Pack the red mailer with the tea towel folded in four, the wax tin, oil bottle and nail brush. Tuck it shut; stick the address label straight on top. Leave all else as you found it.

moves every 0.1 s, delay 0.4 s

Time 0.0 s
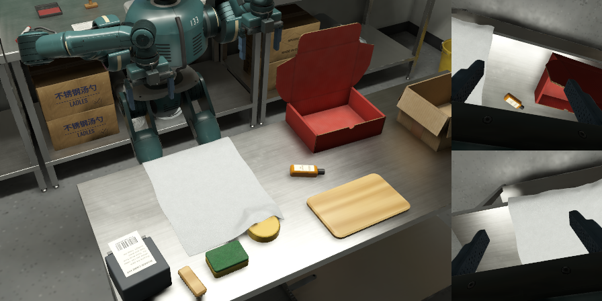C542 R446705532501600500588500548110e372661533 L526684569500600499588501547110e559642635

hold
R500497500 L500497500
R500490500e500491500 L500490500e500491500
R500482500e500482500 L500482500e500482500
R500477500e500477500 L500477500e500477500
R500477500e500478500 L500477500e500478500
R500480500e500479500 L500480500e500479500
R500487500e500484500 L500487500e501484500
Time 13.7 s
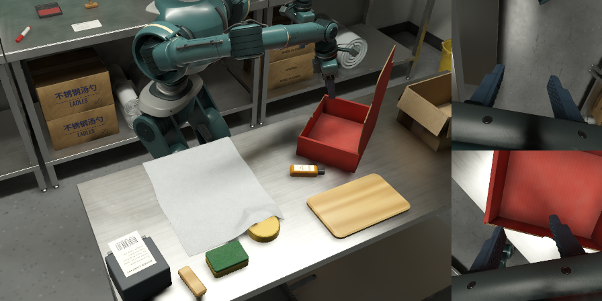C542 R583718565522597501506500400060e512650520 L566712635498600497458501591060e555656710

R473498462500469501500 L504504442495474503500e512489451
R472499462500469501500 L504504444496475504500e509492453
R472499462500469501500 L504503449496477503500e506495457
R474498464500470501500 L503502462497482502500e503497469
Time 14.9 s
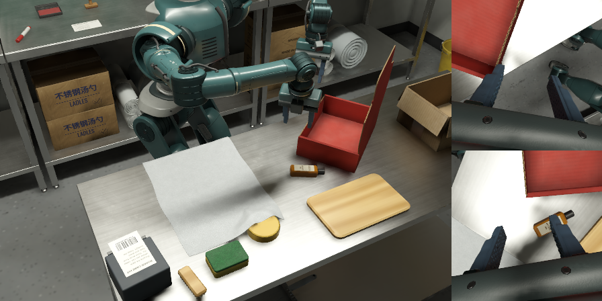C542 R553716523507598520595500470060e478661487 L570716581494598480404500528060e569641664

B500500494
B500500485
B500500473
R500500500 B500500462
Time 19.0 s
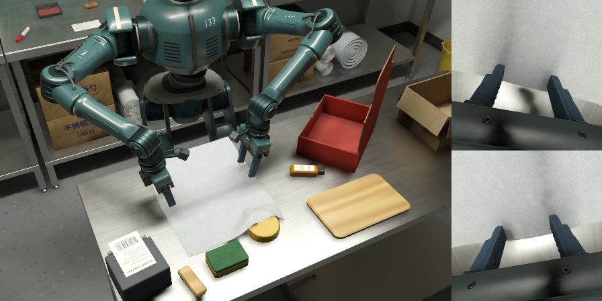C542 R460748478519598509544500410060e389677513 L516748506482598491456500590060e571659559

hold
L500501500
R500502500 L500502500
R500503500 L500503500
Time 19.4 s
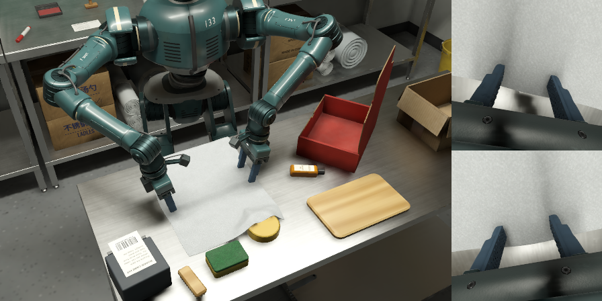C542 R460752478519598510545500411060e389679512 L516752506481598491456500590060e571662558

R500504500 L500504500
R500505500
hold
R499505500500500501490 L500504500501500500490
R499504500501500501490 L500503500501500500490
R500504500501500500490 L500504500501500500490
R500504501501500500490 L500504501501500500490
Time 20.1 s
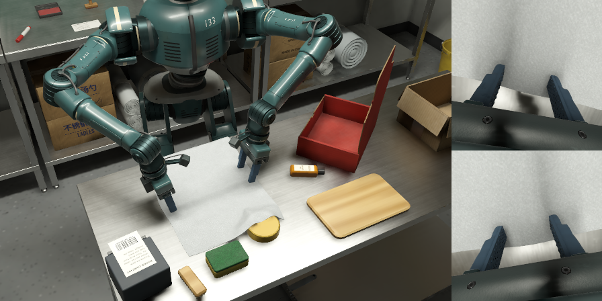C542 R460752478519598509545499411060e389679512 L516752506482598490456501590060e571662558

R500504501500500500490 L500503501500500500490
R499504501501500501490 L500503501501500501490
R499504501501500501490 L500504501501500501490
R500504500501500500490 L500504500501500500490
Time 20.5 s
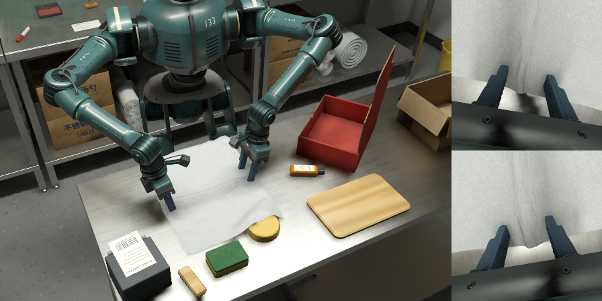C542 R460752478519598509545500411049e389679512 L516752506482598490456501590050e571662558

R500504501500500500490 L500504501501500500490
R499504501500500500490 L500504501501500500490
R499504501501500500490 L500503501500500500490
R499505500501500500494 L500504501500500500494
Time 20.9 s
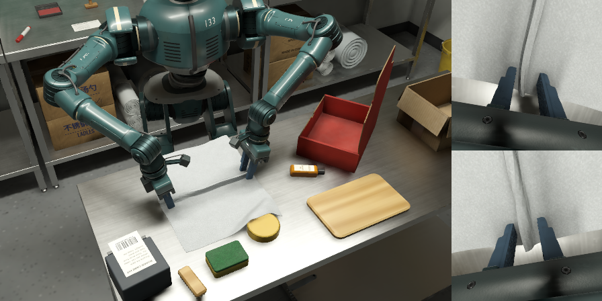C542 R460752478519598509545500411030e389679512 L516752506481598490456500590030e571662558

R500504500501500501495 L500504500501500500495
hold
hold
R499504500500500500500
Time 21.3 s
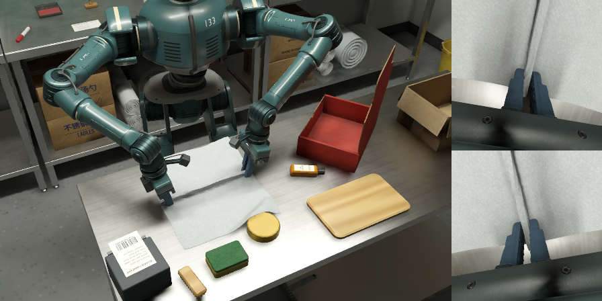C542 R460752478519598509545499411010e389679512 L516752506481598490456501590010e571662558

hold
hold
R501497499499500500500 L502497499499500499500
R503489496498500499500 L504488497498500499500
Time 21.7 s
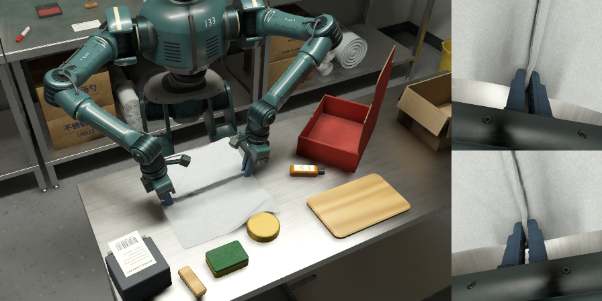C542 R460752478519598509545500410006e390679512 L516752506481598490455500590007e571662558

R507475492495500497500 L508475492495500498500
R510464488493500496500 L511465487493500496500
R515462481492500496500 L515463481492500495500
R519466475491500496500 L519466476491500495500
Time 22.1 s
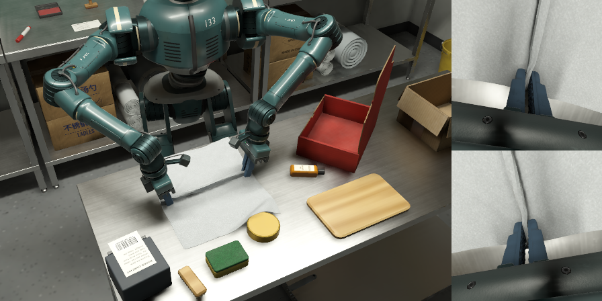C542 R460752478519598509545499411006e389679512 L516752506482598490455501590006e571661558

R521469472491500496500 L522468472491500496500
R522468472491500495500 L522468472491500496500e500487507
R520466475490500495500 L520466474490500495500
R518462478489500495500 L518463478489500494490
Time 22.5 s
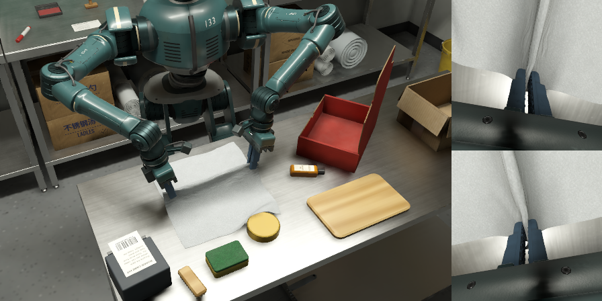C542 R465739473524597500544489411006e389674513 L520739500487597481456511589006e573655562

R515459483489500495500e505481502 L515459483489500494500
R512456486488500494500 L512457487488500494500
R509455490488501494500 L509456490488500494500
R507456493488501494500 L508457492489500494500
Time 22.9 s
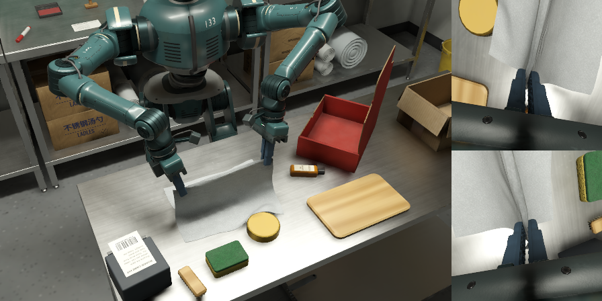C542 R474725461530594487543474414006e395669511 L530725489493595468457526587006e573649566

R505464495490500495500 L506464495491500495500
R504476496493500496500 L504475497493500497500e499488510
R502492497 L503491498496500498500
R501506498 L502506499
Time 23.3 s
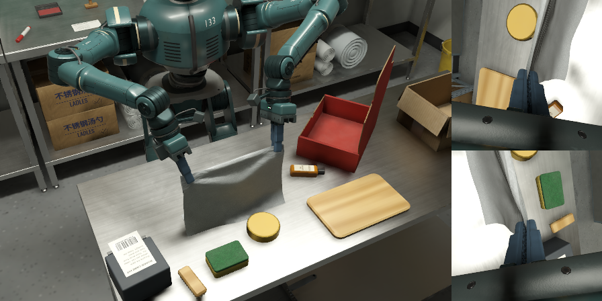C542 R479707455538588471540457419003e396662513 L535707483501588452460544581002e573642571

R500521499 L500521499
R499530500 L499530500e505514493
R498534504 L498534504e509519493
R496534508 L497533509
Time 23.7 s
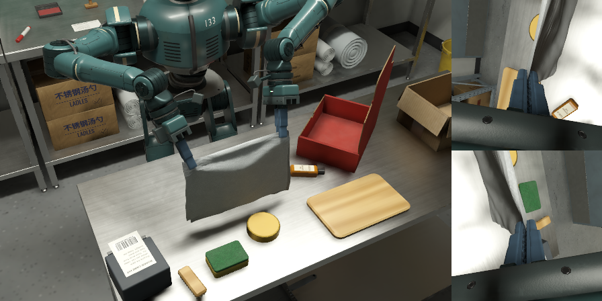C542 R481696454543582462537446424003e394658514 L537696482505582444463554575002e573637575

R492532515500500501500 L493532516501500501500
R488531522501500501500 L489531523e507513499
R487529525501500501500 L487530526501500501500e509517499
R487529525501500501500 L488529526502500501500
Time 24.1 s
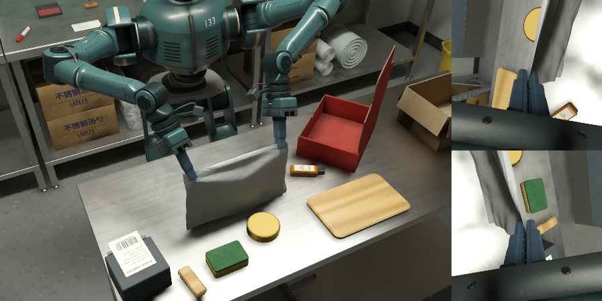C542 R481707454543582463537446424003e393663513 L537707482506582444463554576002e575642572

R487529525502500501500 L488529526
R486529526502500501500 L487529527502500501500
R486528526502500501500e486505506 L487527527503500501500
R486525526503500502500e486506506 L488525527503500501500
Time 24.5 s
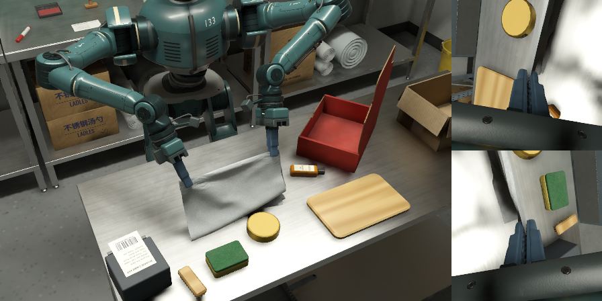C542 R477720463542583463538447424003e386667514 L532720490505583445462553576002e578648572

R487522525503500502500e489507505 L488523527503500501500
R487521525504500502500e490505505 L487521527504500502500
R486520526504500502500 L487519527505499502500
R486518527504500503500 L487518527505500502500
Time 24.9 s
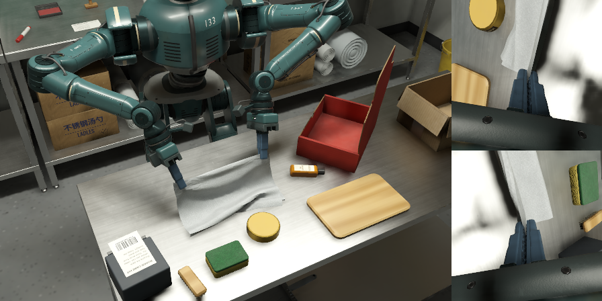C542 R470734475541585466539450422003e378671517 L526733503503585448462549578002e579654570

R486518527504500503500 L487517527504500502500e498508494
R486517525505500503500 L488517527504500502500e496507493
R488514521504500502500 L490514522504500502500
R491511515503500501500 L492510516504500501500
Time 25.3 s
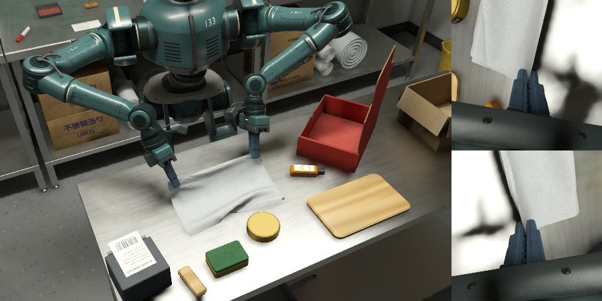C542 R466741485539587470540455420003e374673519 L521741513501588452460545580002e579657568

R495506508 L496506509
R498502502501500501522 L499502503501500500523
hold
hold
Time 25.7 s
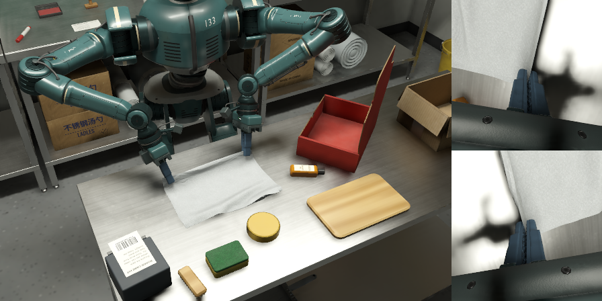C542 R460748496536590476541461417003e370675521 L516748523498590457459539582002e578660565

hold
L500500500
hold
R500498500 L500499500
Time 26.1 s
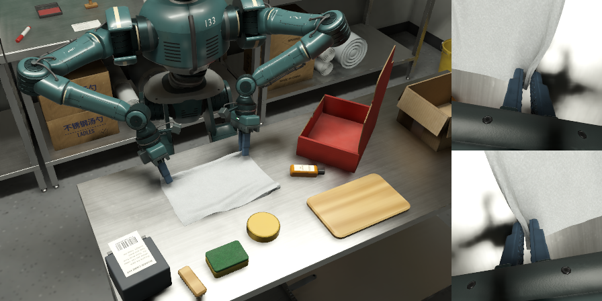C542 R459750498535591477542463417014e369676522 L515749526498591459459537583016e578661565

R500492502 L499493501
R499485503500500500535 L499484503500500500535
R498476504 L498475504
R498468503 L499468502
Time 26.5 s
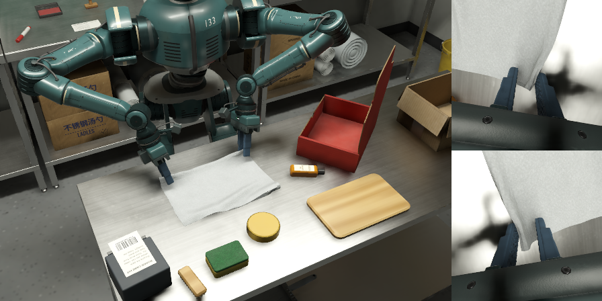C542 R459750498535591477542463417025e370676522 L515749525498591459459537583025e578661565

R502458498501500500500 L501460497e503473517
R505452492 L505453491501500501500e504471523
R507450488502500501500 L506451487502500501500
R507453487502500501500e510478498 L506453487502500501500
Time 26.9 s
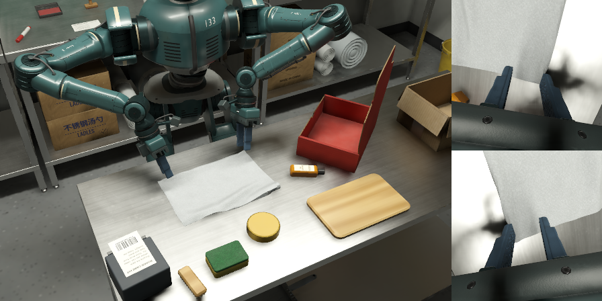C542 R458742499535591477542463417039e368674523 L514742527498591459459537583043e579658567

R506464490 L505464490
R503477494501500500500 L503477493501500500500
R501490497 L502490496501500500500
hold
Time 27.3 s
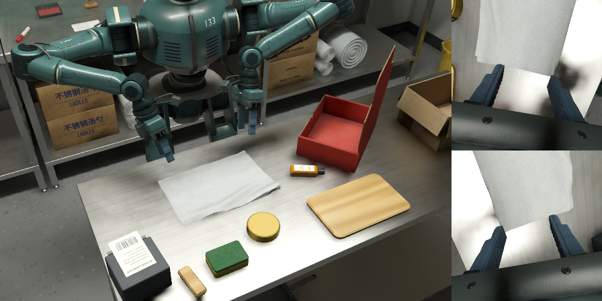C542 R460722495534592479542465416060e368666524 L516722523497592460458535584060e580647576

hold
R500500500
R500501500500501500500 L499501500500499500500
R502502502501504500500 L499503496500495501500
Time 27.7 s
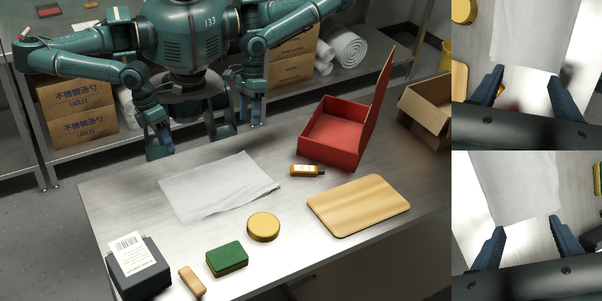C542 R461714493534592480542466416060e371661524 L517713521496592461458534584060e581643579

R505505505502509499500 L498505490500490502500
R510509508503518497500 L496509481501482504500
R515513512505525496500 L493514474502475506500
R517516514506530495500 L492516469502469508500e475502471
R518516515506532494500 L492517468501467508500
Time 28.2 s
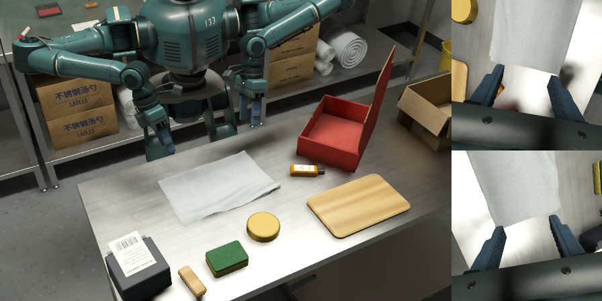C542 R462714493533592480540467415060e371661524 L517714520497592461456534583060e581643579

R518516516506533494500e525496489 L491517467501466508500
R519516516507533494500 L490517467501466508500
R519517516507533494500 L491517467501466508500
R518517517507533494500 L491517468501467508500
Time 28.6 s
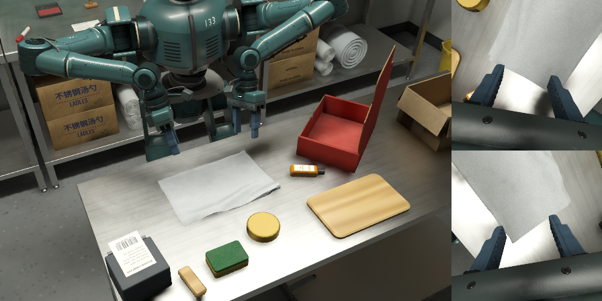C542 R467719498530592475508472404060e376660520 L515719510502593463428527564060e573644569

R517516517506533495500 L490517468501467508500
R518516517506533495500 L490517468501467508500
R517518516506531494500e532507492 L491517469502468507500
R516520514506528495500 L492518472502472507500
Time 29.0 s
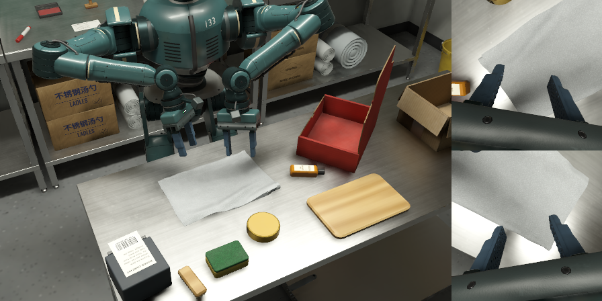C542 R475726505525593472461483410060e388660515 L511726496508594468404516521060e562649557

R511523508505520497500 L494519480501480505500
R508525503504512498500 L497520487501488503500
R505527499503506499500 L499520493501494502500
R503526496502502500500 L500519496
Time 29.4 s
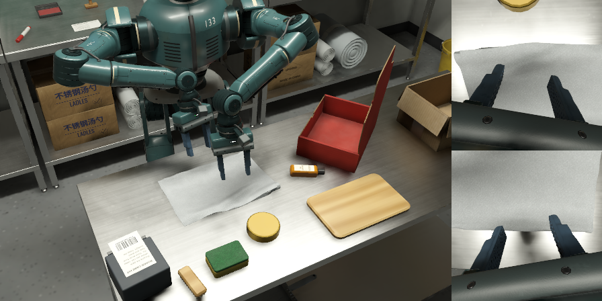C542 R482733512518594470423494436060e402663511 L507734482511596476404504474060e550658547

R502523496501500501500 L501516498501500501500
R502517496 L501512499
R501510498501500500500 L501506500
hold
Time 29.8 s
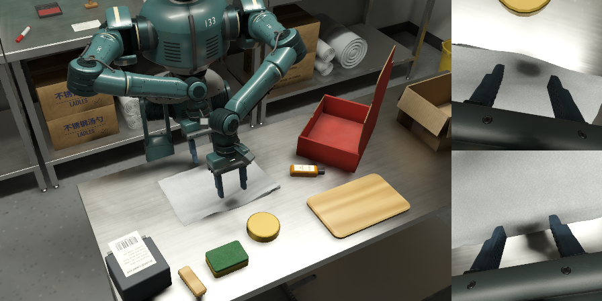C542 R486744514514595473411500454060e409670509 L505742476510598481411500454060e544666543

L500500500
hold
hold
R500501500
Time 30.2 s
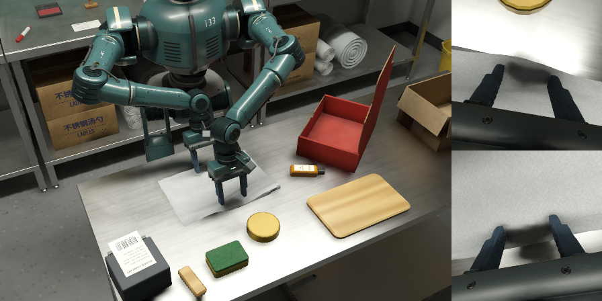C542 R487751512513596474411500454060e410674509 L506747475509598482411500454060e543669542

R500503500
R500504500
R500504500
R500504500
R500504500500500501490
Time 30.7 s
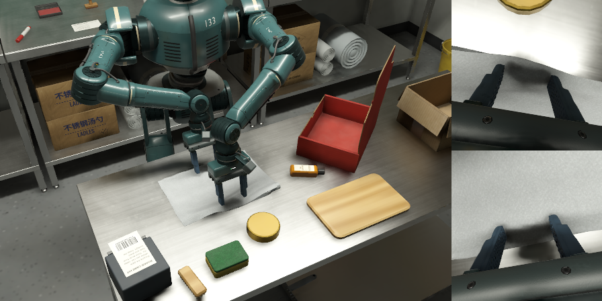C542 R486751512514596474411500454060e410675509 L506747475509598481411500454060e543669542

R500504500500500501490
R499504500500500500490
R498504499500500500490
R499504500500500501490
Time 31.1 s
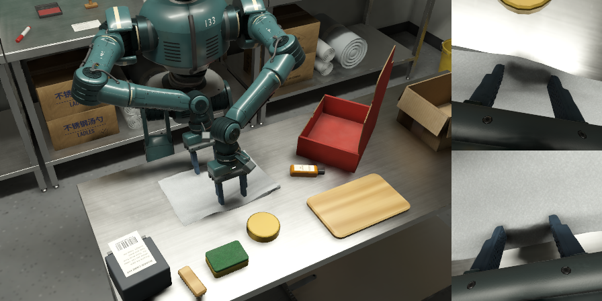C542 R487752512514596474411500454060e410675509 L506747475509598481411500454060e543669542

R500504500500500501490
R499504500500500501490
R498503500501500501490
R498503500501500501490
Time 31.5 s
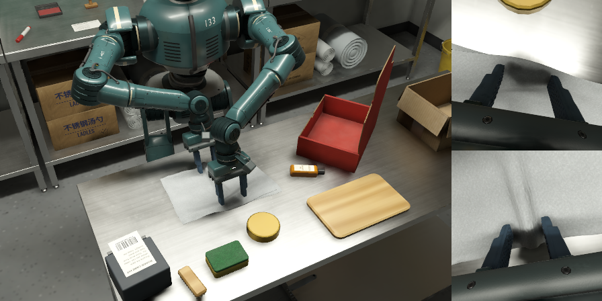C542 R487752512514595474411501454039e410675509 L506747475509598481411500454060e543669542

R499504500500500500490
R499504500500500500491
R499503500500501501495
R499504500500501501495
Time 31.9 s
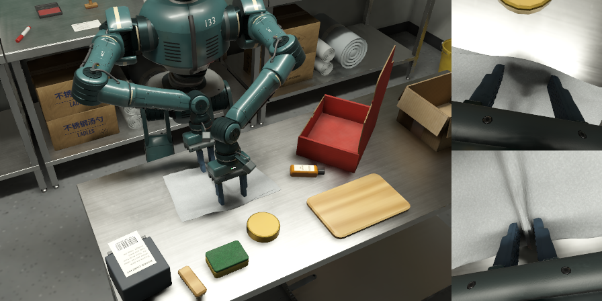C542 R487752512514596474411500453019e410675509 L506747475509598481411500454060e543669542

hold
hold
hold
hold
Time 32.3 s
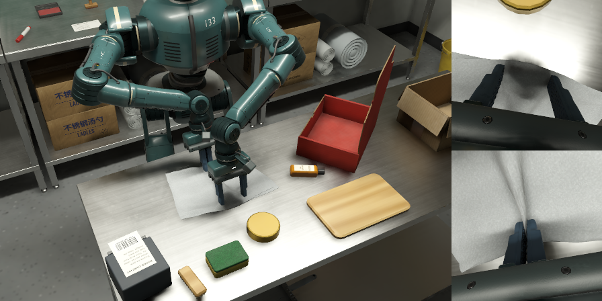C542 R487752512514596474411500454004e410675509 L506747475509598481411500454060e543669542

R499503500
hold
R499504500
hold
hold
hold
hold
hold
R499503500
hold
R499504500
hold
hold
hold
hold
hold
hold
R499503500
hold
R499504500
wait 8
R499503500
hold
R499504500
hold
hold
hold
hold
L499504500
L498509501
L498513501500501500500
L499512501
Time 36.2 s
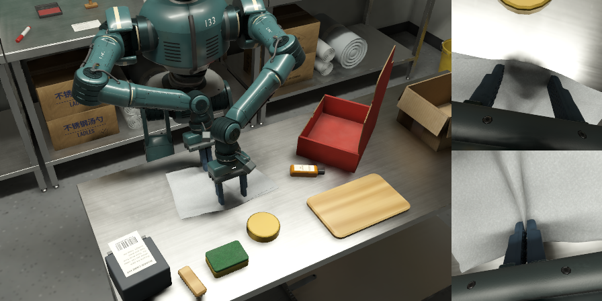C542 R487752512514595474411500454004e411675509 L506747475509598481411500454060e543669542

L500510500
L500507500
L500507500501500500490
L500506500501500500490
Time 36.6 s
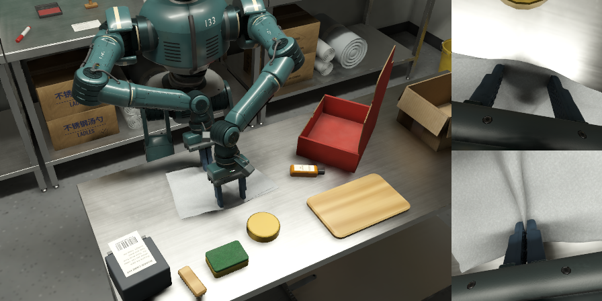C542 R487752512514595474411500454004e411675509 L505751476509598481411500454060e543671542

L500505500501500500490
L501505500500500500490
L501504500500500500490
L501504501500500500490
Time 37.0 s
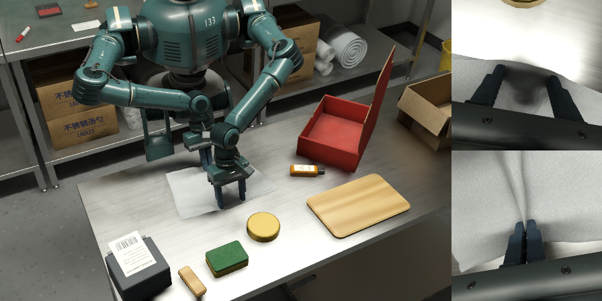C542 R487752512514595473411500454004e411675509 L505752476509598481411500454055e542672542

L500504500501500500490
L500504500501500500490
L500504500500500500490
L500504501500500500490
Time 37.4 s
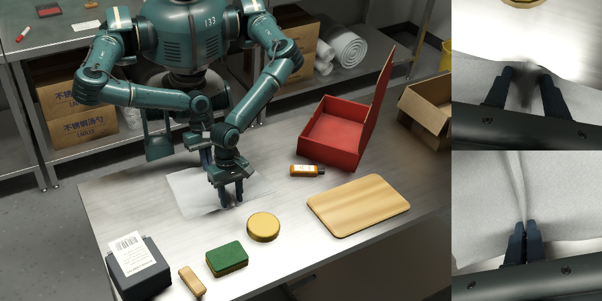C542 R487752512514595473411500454004e411675509 L505752476509598481411500454035e542672542

L501504501500500500490
L500504500501500500494
L500504500501500500495
hold
